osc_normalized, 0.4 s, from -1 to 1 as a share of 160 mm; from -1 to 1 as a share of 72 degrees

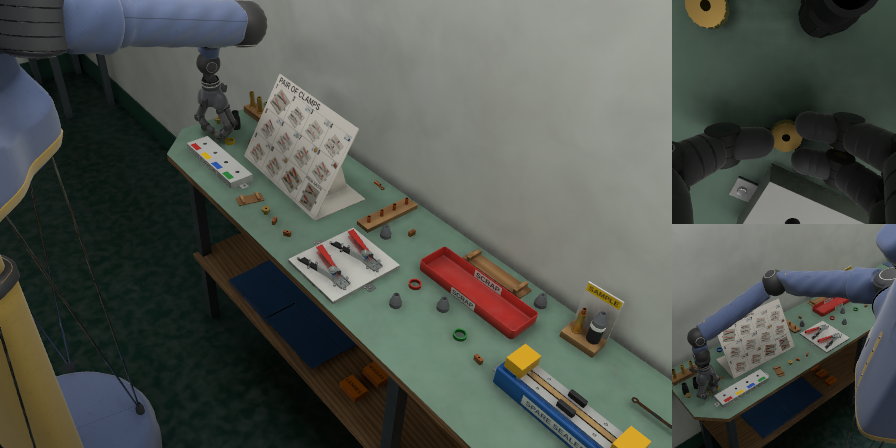R 862 -252 19, 0 0 -100, -26 -96 0, 14, tips 0 -19 159, 15 17 161, -15 17 161. Base. Camera -939 -1015 1163, 77 14 -63, 20 -98 2

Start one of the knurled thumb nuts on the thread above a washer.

[0.000, 0.000, 0.000, 0.000, 0.000, 0.000, 1.00, 0.000, 0.026, -0.010, 0.000, -0.019, -0.009, 0.000, -0.018, -0.009, 0.000, 0.000, 0.000]
